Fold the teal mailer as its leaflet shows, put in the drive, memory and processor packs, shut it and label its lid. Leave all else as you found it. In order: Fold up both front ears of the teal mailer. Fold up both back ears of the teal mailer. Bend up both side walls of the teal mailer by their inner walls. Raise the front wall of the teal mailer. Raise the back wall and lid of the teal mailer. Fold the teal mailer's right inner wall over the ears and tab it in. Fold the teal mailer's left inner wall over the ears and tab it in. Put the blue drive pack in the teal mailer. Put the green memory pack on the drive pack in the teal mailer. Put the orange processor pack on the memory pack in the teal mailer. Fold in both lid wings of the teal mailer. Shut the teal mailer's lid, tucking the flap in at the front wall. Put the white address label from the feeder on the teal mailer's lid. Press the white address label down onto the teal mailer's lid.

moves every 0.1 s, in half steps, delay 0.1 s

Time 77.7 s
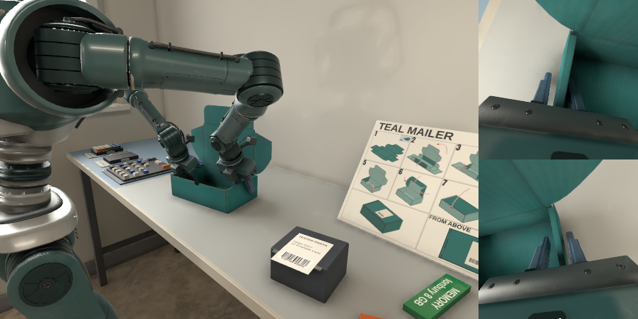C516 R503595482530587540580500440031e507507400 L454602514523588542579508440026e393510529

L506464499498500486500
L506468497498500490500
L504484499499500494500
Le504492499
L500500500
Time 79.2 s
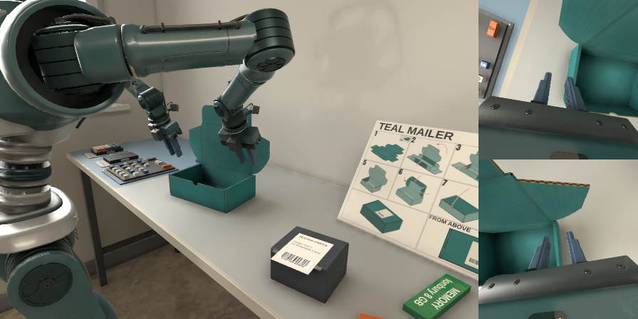C516 R505568478521587546591500459031e511487385 L435572515521594525576501434026e363488538

R516488461500440500500 L412476505481510519500
R518490463500442500500 L414482506483510517500
R518490461500444500500e503532435 L414484506483508517500
R517492459500442500500e503560433 L419486503483508517500
R519494454500438498500e497566444 L428490504485508517500e429520486
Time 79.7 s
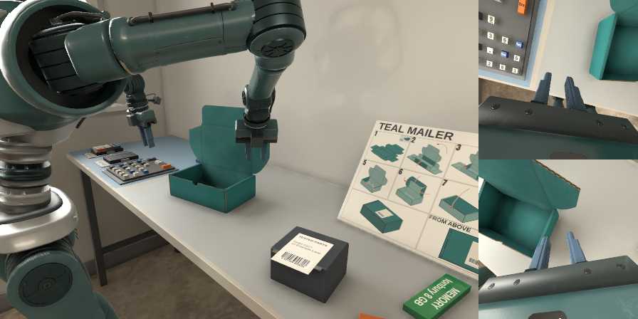C516 R509564469498586550600501504031e511486372 L414567516509599510570500428026e344486537

R520494452500432498500e496554462 L438494504488506512500e436528482
R522494448498426500500 L460498503493504507500
R521490446500422500500
R518492452500430500500 L500500500500500502500
R515496459500440500500
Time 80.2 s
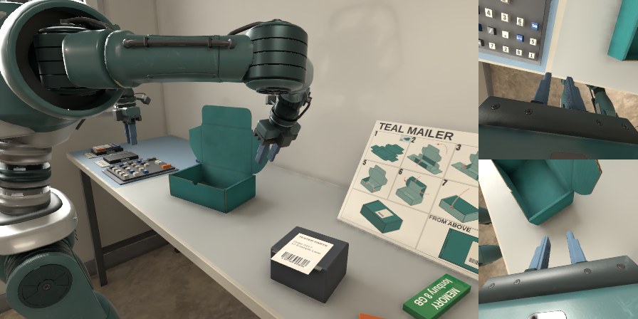C516 R515561454466586538575500566031e511499363 L402565516501600500566499425026e331490533

R508498476500464500500
hold
hold
hold
B504500499
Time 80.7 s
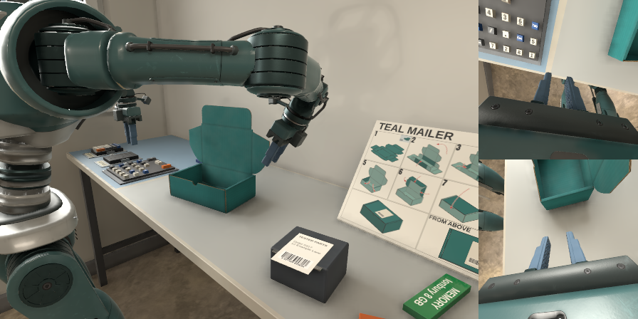C516 R516561450459586530559500581031e511500365 L402565516501600500566500425026e331490533

B516499498
B532498497
B544497497
R505504503 B546497496
B539498497
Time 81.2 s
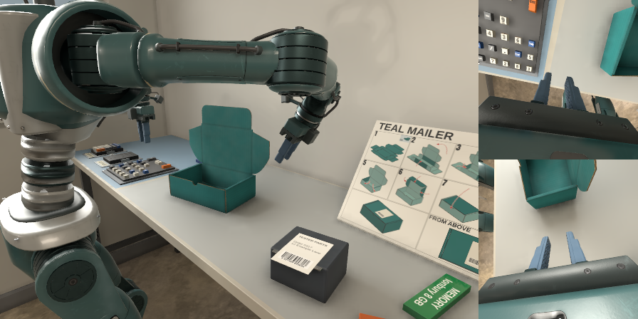C516 R530561459459586530560501580031e523500374 L416565526501600500566500425026e345490544

B523499498
hold
hold
hold
hold
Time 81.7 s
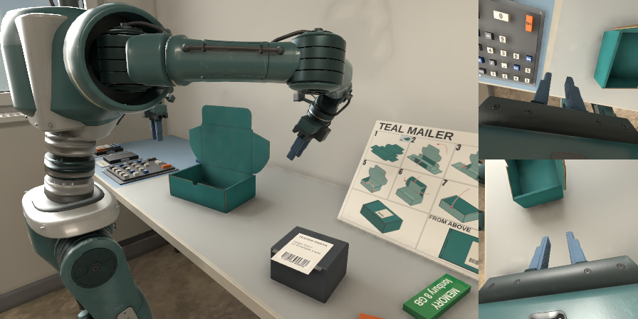C516 R534561462460586530560500580031e528500377 L420565529501600500565500424026e350490548

hold
hold
hold
L517506519500520500540
L537512542500544500540
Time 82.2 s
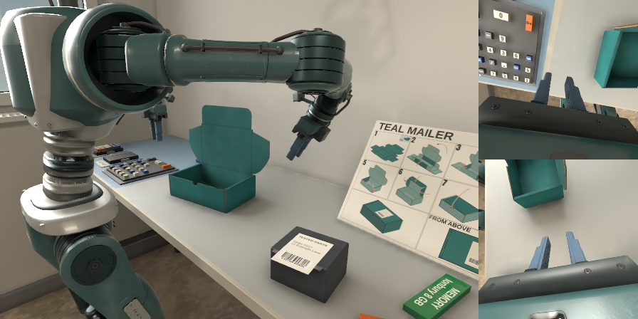C516 R534561462460586530560500580031e528500377 L422565531501600500561500421031e351490548

L555518562500562500540
L565522572500574502540
L572524579502582502540e573492514
L575524583502584500540
L577524586502582500540
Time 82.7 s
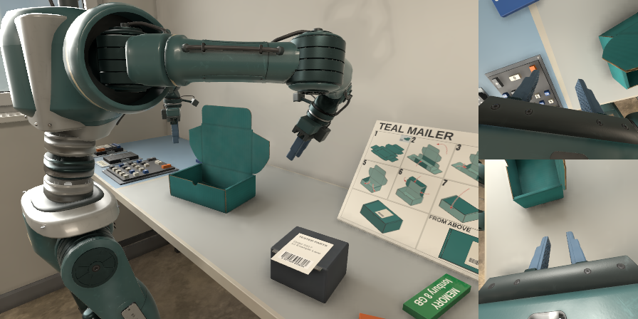C516 R534561462460586530560500580031e528500377 L437570548500600500507500400071e364489551

L577526586502580500534
L580528588502578500500
L578534588502574500500e594532492
Re500502502 L570552580502566500500e597544486
L558570567502554500500e592562479
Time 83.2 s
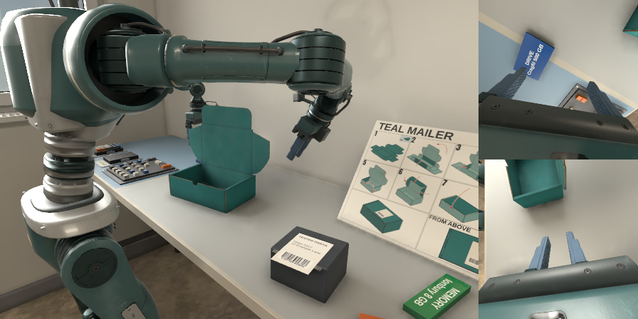C516 R534561462460586530560500580031e528500377 L457578570500600499442500418110e387494552

L537576542502534500500e571560478
L516568522502516500500
L503540508502506500500
hold
L500500500
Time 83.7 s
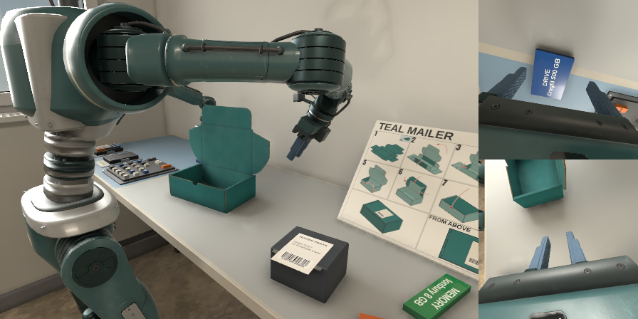C516 R534561462460586530560500580031e528500377 L464593578500600500426500433110e403507547

hold
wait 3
L498500500
hold
hold
hold
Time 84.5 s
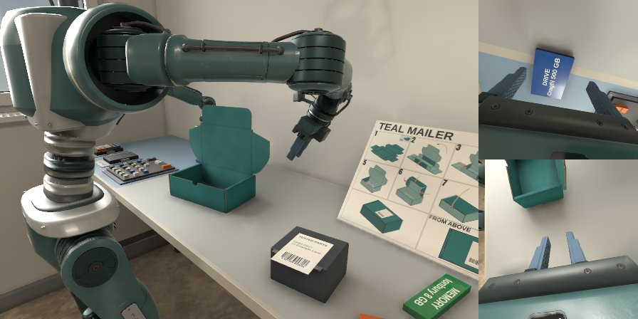C516 R534561462460586530560500580031e528500377 L464593578500600500426500433110e402507547

L504510499
L506522499
L506538499
L506546501
L504544499500502500500
L502532500
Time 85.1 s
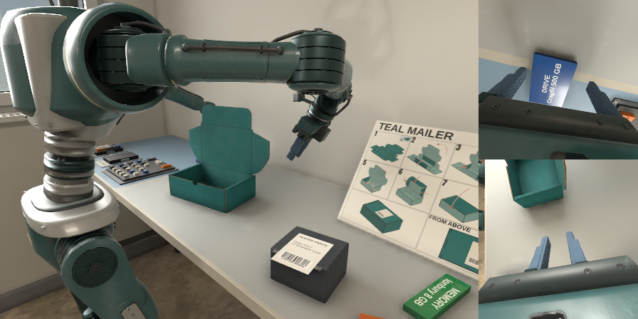C516 R534561462460586530560500580031e528500377 L465601578500600500426500433110e407514544

L500516500
hold
hold
L500500500500500500464
hold
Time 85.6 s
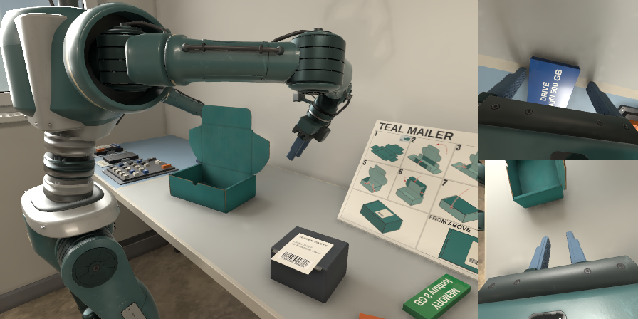C516 R534561462460586530560500580031e528500377 L465604578500600500425500434107e407515543

hold
hold
hold
hold
L498496500
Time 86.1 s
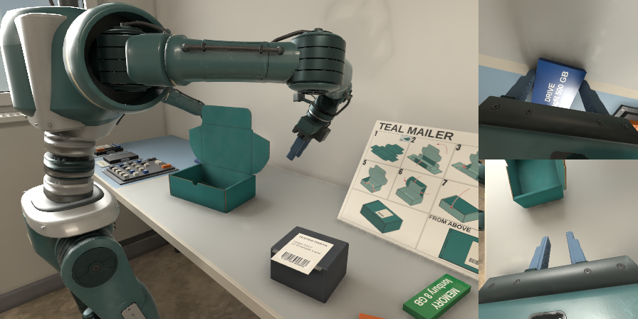C516 R534561462460586530560500580031e528500377 L465604578500600500425500434077e407515543

L498472498500498500500
L493442493500496500500
L477414482500490500500
L456406467500482500500e417424536
L435416450500474500500e402424531
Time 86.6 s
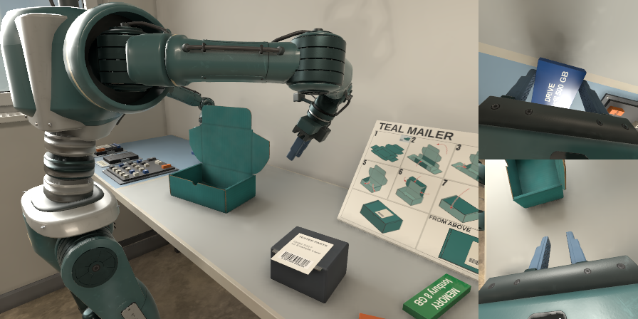C516 R534561462459586530560500580031e528500377 L460588574500600501430501428077e395503550

Re500498498 L421440438498468500500e398442521
L411462430498464500500e396462511
L406476424498460500500e397474503
L408484420498456500500
L411488416498452500500
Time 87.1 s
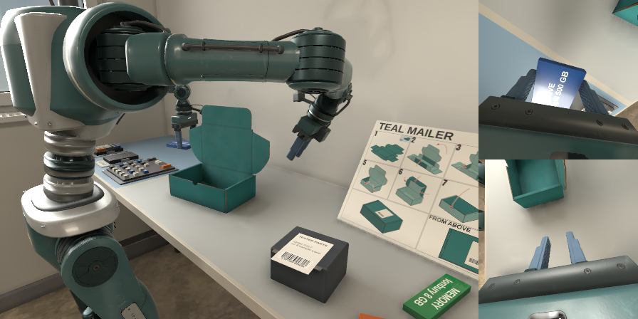C516 R534561462459586530560500580031e528499377 L440578558501600501454501411077e373493552

L420490408498444500500
L433492400498436500500
L456496394498428500500e470502493
L480498390498422500500e508502501
L516498392498422500500e557500513
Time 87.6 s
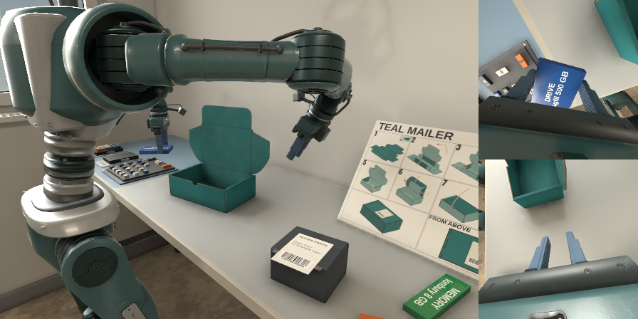C516 R534561462460586530560500580031e528500377 L423576529501600501516501401077e356494550

L548498397498426500500e598502518
L576496408498436500500e628500515
L592498420498448498500e638506501
L605496434498460498500e634506490
L610496443498468498500e630508476
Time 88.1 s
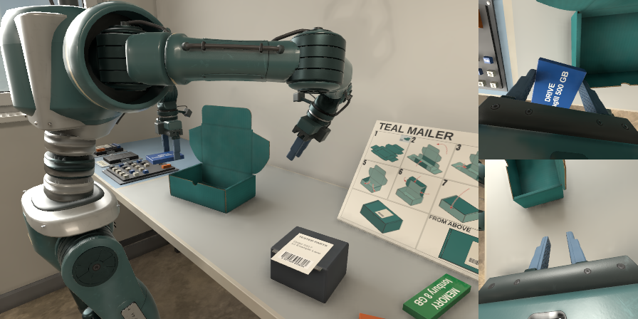C516 R534561462460586530560500580031e528500377 L442575507500600501563501423077e388495552

L613494451498474498500e618506468
L614498453498478500500e611508461
L614502455500480500500e606512454
L608510458500480498500e595516448
L584522468500484498500
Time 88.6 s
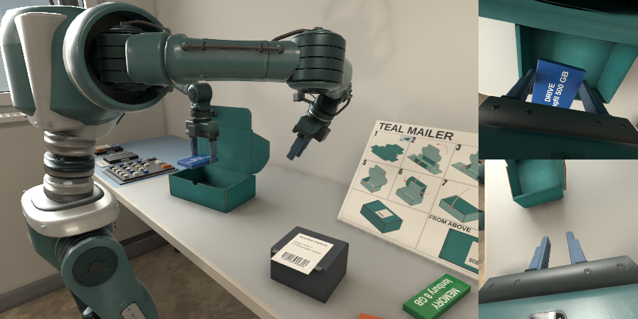C516 R534561462460586530560500580031e528500377 L472576495499600500578501437077e417497541

L556528481500490498500
L527520491
L510508498500498498500
hold
L498500502
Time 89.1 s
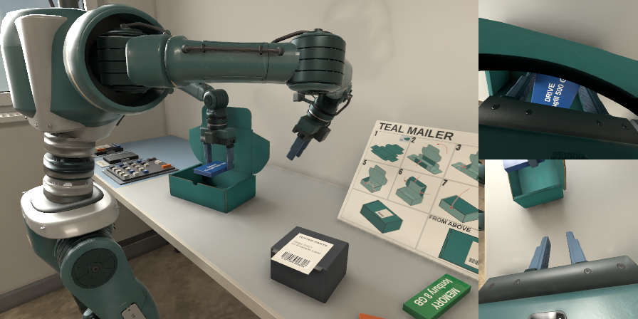C516 R534561462460586530560500580031e528500377 L479580492500600500581500441077e423501536

hold
hold
L500516502
L500534502
L500556502
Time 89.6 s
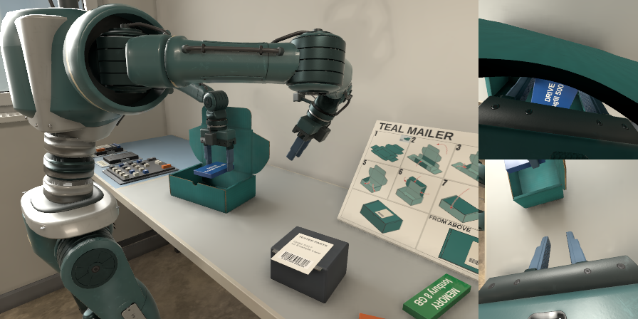C516 R534561462460586530560500580031e528500377 L479583492500600500581500442077e423503536

L502570500
L500576500
L500568500500500500500e510534484
L500550502
L500532500
